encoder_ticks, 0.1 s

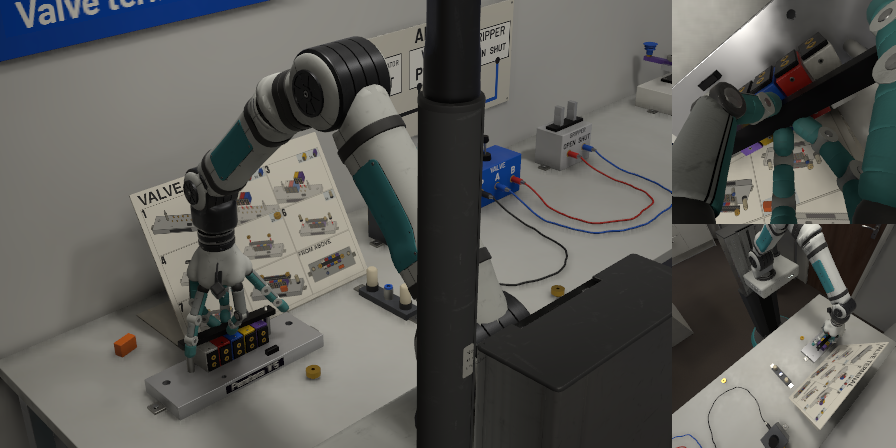R joints 1 35 97 1 49 -3, 620 -8 85, -1 1 -100, 100 1 -1, 17, tips 0 -17 146, 89 -29 145, 9 13 145, -10 13 146, -100 -33 140. Torso joints 726. Base. Camera -527 703 935, 68 -57 -45, -66 -75 -3
2062,2448,3150,2060,2603,2017,17,0,-17,146,89,-29,145,9,13,145,-10,13,146,-100,-33,140,726,0,0,2048

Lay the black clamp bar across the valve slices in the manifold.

2064,2449,3152,2059,2602,2016,1,0,5,132,90,-29,145,9,-4,138,-9,-3,138,-100,-32,140,726,0,0,2048
